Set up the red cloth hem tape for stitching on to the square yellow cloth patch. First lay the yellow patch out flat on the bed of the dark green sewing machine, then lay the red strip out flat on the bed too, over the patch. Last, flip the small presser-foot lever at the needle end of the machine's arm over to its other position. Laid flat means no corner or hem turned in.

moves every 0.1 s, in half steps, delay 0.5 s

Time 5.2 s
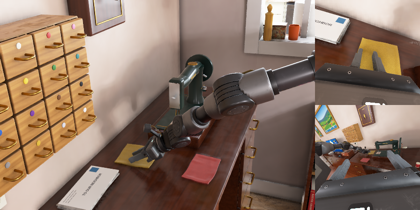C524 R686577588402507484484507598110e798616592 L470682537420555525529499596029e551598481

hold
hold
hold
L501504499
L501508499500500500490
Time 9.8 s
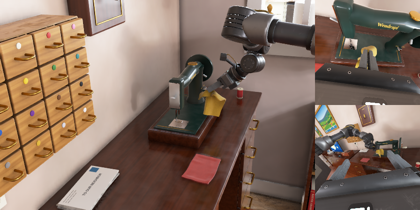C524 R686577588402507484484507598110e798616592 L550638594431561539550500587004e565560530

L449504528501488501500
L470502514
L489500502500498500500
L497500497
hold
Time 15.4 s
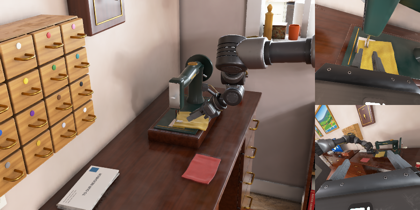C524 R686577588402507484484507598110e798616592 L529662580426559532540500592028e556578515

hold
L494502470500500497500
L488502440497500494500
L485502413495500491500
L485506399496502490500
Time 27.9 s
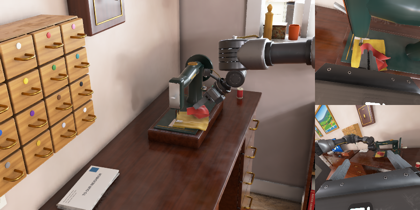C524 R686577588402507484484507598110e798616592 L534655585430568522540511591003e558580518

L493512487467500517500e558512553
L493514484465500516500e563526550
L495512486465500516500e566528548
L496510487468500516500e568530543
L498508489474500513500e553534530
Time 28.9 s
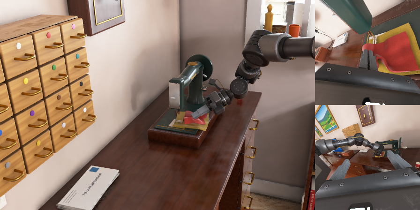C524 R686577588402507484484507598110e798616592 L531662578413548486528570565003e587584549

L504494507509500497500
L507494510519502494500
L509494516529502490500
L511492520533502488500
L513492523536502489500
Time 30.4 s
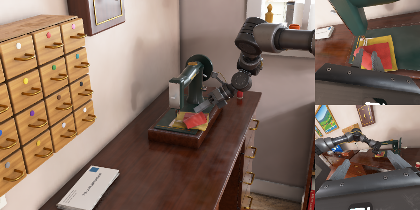C524 R686577588402507484484507598110e798615592 L535658585418557506536543583026e579573544

Le482528481
Le481526480
Le484530480
hold
hold
hold
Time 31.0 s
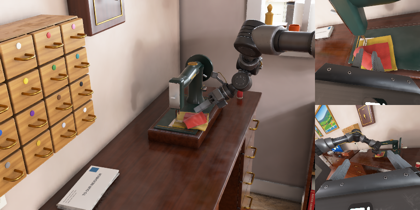C524 R686577588402507484484507598110e798616592 L535658585418557506535542584026e577575542

L500494500504494499506
L499490499510486496510
L499490499516478496500e514488515
L499492499516474496500e520482522
L500494500517472498500e527488526
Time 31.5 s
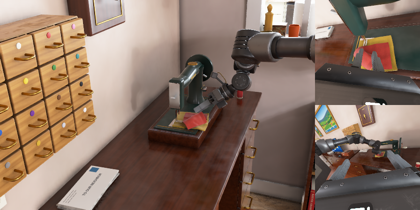C524 R686577588402507484484507598110e798616592 L535659585418557506535542584026e574580539

L499498499517470501500e530492527
L499498499517470501500
L499498499517470501500e532504525
L500500497516470499500
L500500500517470501500e534508525
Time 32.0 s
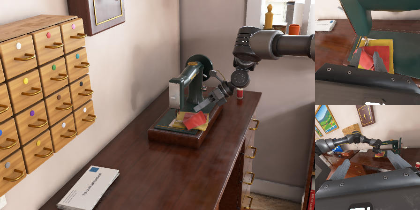C524 R686577588402507484484507598110e798616592 L535657585419559500524533591036e576578541

L500502497514470501500
L499500499515470502500e536512521
L499500499516470499500
L500500500516472499500
L500502497511478500500
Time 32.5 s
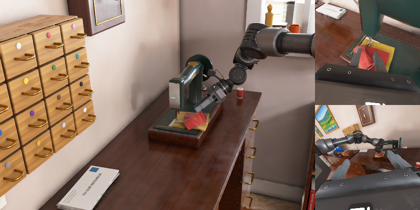C524 R686577588402507484484507598110e798616592 L534656584421560487497518598036e584578548

L501500499507486502500
L500500500504492502500
hold
hold
hold
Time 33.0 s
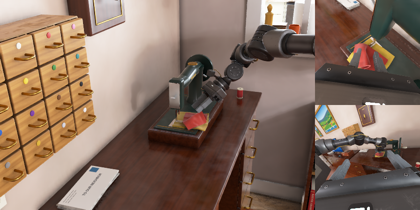C524 R686577588402507484484507598110e798615592 L534657584425562475472505596036e593582553

hold
L500512497
L502524496
L502530496499500499500
L503528497499500499484
L503518497
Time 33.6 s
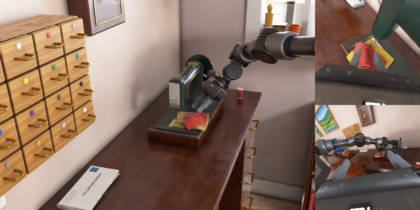C524 R686577588402507484484507598110e798615592 L534657584427563471463500593036e596584554

L503506497500500500473
L502500496
hold
L499500499501500499495
L499500501
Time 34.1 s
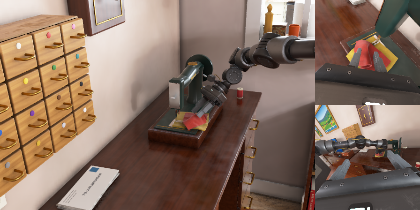C524 R686577588402507484484507598110e798615592 L534662583428563471463501593036e598589554

L500500503500500500500
L500500503
L501496501494508500500
L500494500489516497500
L499492499483522494500
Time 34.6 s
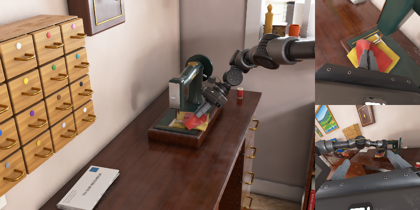C524 R686577588402507484484507598110e798616592 L535663583428563471463500593004e597589553

L499492499480526494500e477468496
L500492497478528494500
L502494496476530495500
L500496497475526496500
L500498497472524499500
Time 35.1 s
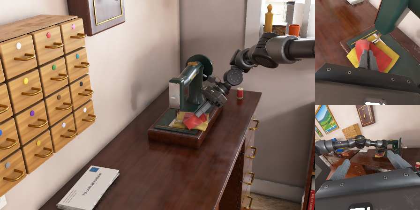C524 R686577588402507484484507598110e798615592 L535663583427563473468504595004e596587553

L500500497472522502500
L502502496470522503500
L502502496469520505500
L502504496469520505500
L500504497469522505500
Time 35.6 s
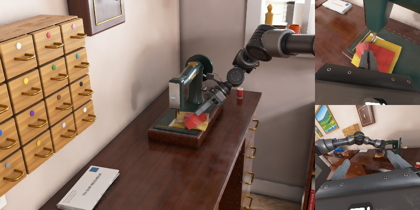C524 R686577588402507484484507598110e798616592 L535661583424562478493525596004e591581552

L499504496469522505500e507520499
L502504496470520503500
L502504496472518505500
L501504499476516503500
L500502497483512502500
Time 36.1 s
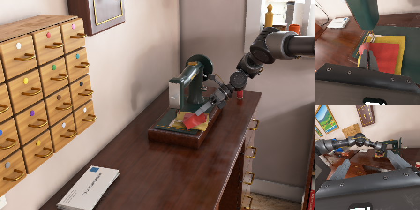C524 R686577588402507484484507598110e798616592 L535661582419554478510551585004e595584554

hold
L499500499497502500500
L500498500
hold
hold
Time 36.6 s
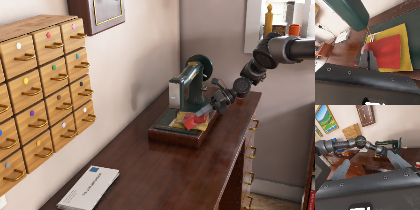C524 R686577588402507484484507598110e798616592 L535663581413545480522572566004e598589554

L501500501509500497500
L500500503519498494500
L500498503527498491500
L501500504533498491500
L501498507534496490500
L503498509536496489500
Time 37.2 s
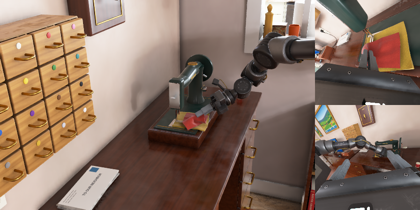C524 R686577588402507484484507598110e798616592 L535663581412544480523574563004e598589554

L501498507536498489500
L501498507537498490500
L501496507537496490500
L503496506536496489500
L503496506536496489500e449486457
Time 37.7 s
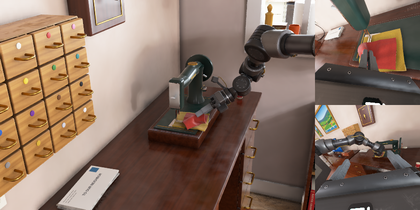C524 R686577588402507484484507598110e798616592 L536662582416553491526555579004e588580550

L501496507534498490500
L500498506529498493500e463504460
L501498504520498495520
L501498504511500498500
L501498504504500499540
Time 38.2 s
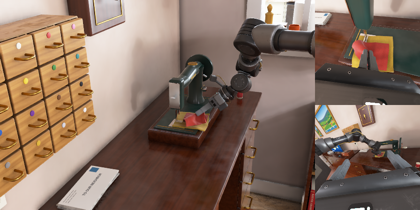C524 R686577588402507484484507598110e798616592 L536662584421561508527523593004e576573542

L501498504
L503498506500500500529
hold
L503500503
hold
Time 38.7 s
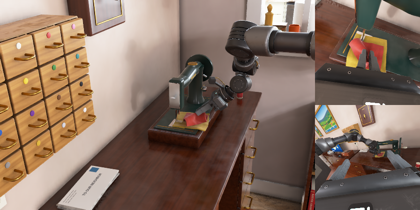C524 R686577588402507484484507598110e798616592 L536661586425563520526500597017e568573534

hold
hold
hold
L494508497500504500490e492508488
L492514494499506501481e486516483
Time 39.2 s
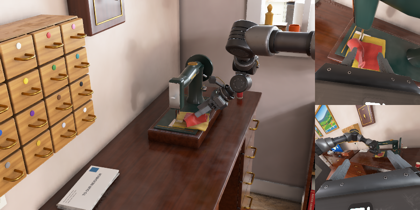C524 R686577588402507484484507598110e798616592 L537661587425563520526499597060e569573534

L490518493499506501500e485518481
L490520493500504500492e485518481
L493522496
L497522500
L498520504
L499518501500502500509e497516494
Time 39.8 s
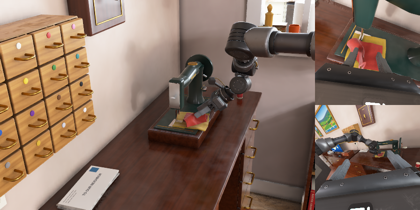C524 R686577588402507484484507598110e798616592 L536662586425563522528500596046e567574533

L497512494499504499500
L496504490499506499520
L495502488500506500500
L495502488500506500511e482502475
L492502488500506500500
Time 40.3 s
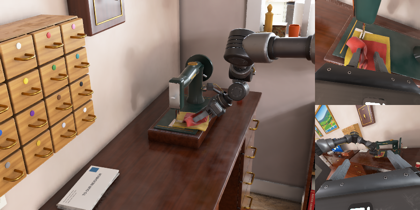C524 R686577588402507484484507598110e798616592 L535668586425563523530500596038e566579531

L492504488501506499511
L493504487501506499500
L495504488501508499512e478500468
L492504488503508497500e479502462
L492504488503506497511e476498465
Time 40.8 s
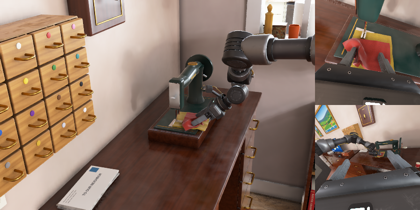C524 R687577588402507484484507598110e798616592 L534669584426563526534501594068e563580526

L491504487503506497500e480498467
L492504488503506497500e483500467
L496502493e487504474
L497500497e491504484
L500486500497500500500e499498496
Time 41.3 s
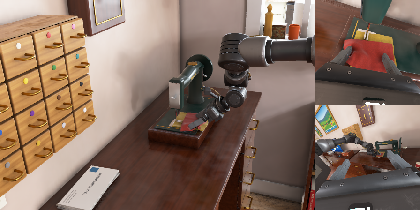C524 R687577588402507484484507598110e798616592 L532669581428562531539499592090e558579519

L504470502494498503500
L510460505494496503500
L514460506
L517460509499496501500
L517466509
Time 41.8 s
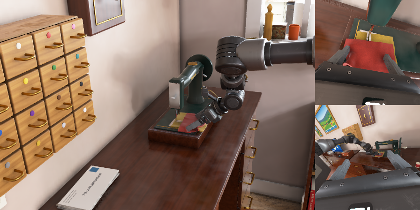C524 R686577588402507484484507598110e798616592 L530669579431563535543496590101e555580512

L511480506
hold
hold
hold
L498512504503500506475
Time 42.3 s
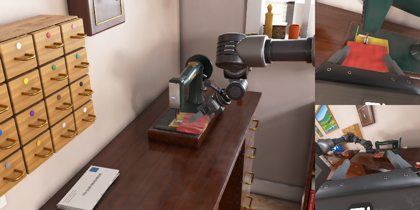C524 R686577588402507484484507598110e798616592 L532661580429563532541500591101e556577515

L497524508507498510460
L497532511504498507460
L498530513503500503473
L498530510
L498528507
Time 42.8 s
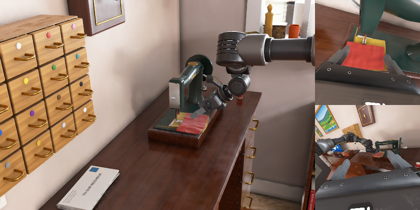C524 R686577588402507484484507598110e798616592 L534657581428562531540500592101e556576516

L497528508
L491522511
L481512521
L475504529
L478492526
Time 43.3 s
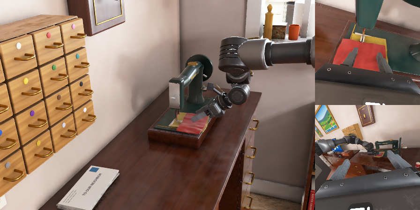C524 R686577588402507484484507598110e798616592 L533665584425558532539499592056e559581520

L482478519
L493458498499504499500
L504442472500506500500e471454466
L512430448500510500500
L516424435500512500500
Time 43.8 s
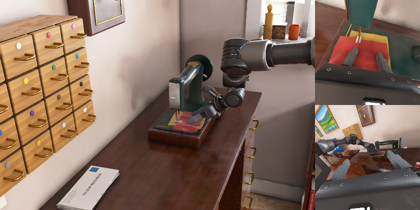C524 R687577588402507484484507598110e798616592 L529669589425558532539500592056e561584522

L515436443500510500500
L510452458500508500500
L505476479
L502490493
hold
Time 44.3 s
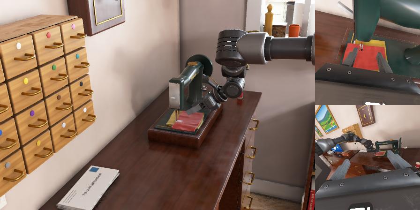C524 R686577588402507484484507598110e798616592 L530655583427558536545500590056e556575516

hold
L488482492499508499468
L475460482499518499460
L467446476497524497460
L463444475497524497460
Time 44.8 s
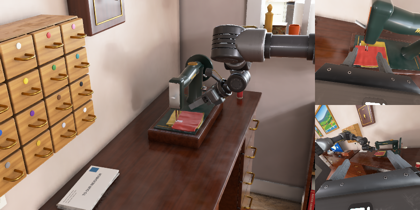C524 R686577588402507484484507598110e798616592 L532647575429558540549500587056e551568504

L454448486499524496462
L445458499500522497500e493486428
L433474516e497492473
L433494527500504500500
L450514525
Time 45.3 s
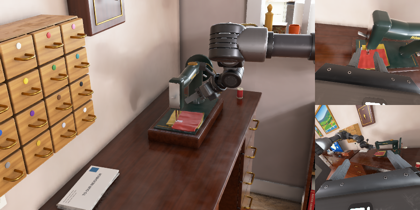C524 R686577588402507484484507598110e798616592 L526638572436560547559501580030e547564491

L473526515
L488532505e500524508
L497534500
L500536497
L504536496
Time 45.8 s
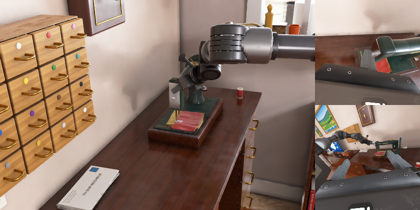C524 R686577588402507484484507598110e798616592 L512631573443561554569500573000e545561478

L513508488501502501500
L522472474504500504517
L536458450501494501500
L545460434499488499539
L551470425496482496500
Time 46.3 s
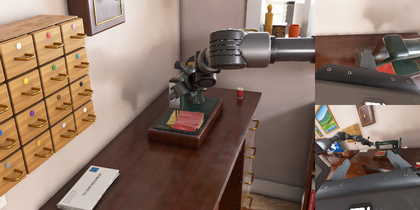C524 R686577588402507484484507598110e798615592 L508640575442561554568500573000e545566480

L552476421495480494530
L543480435495484494500
L530486450496488496500
L514492474499492499500
L505498490
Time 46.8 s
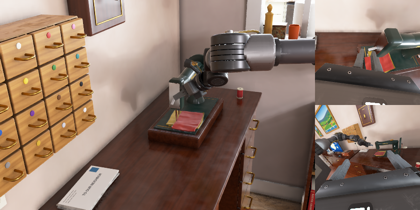C524 R686577588402507484484507598110e798616592 L516633564439560551564500577028e545565471

hold
hold
hold
hold
hold
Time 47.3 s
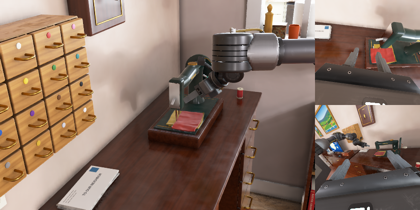C524 R686577588402507484484507598110e798616592 L525629551436564543556500583050e545563466

hold
hold
hold
hold
hold
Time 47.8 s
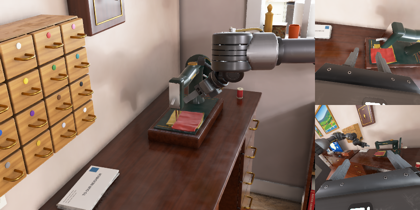C524 R686577588402507484484507598110e798616592 L525629551436564543555500583050e545563467

hold
hold
hold
hold
hold
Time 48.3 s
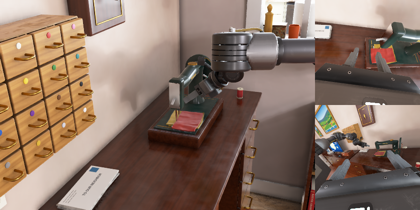C524 R686577588402507484484507598110e798616592 L525629551436564543555500583050e545563467

done
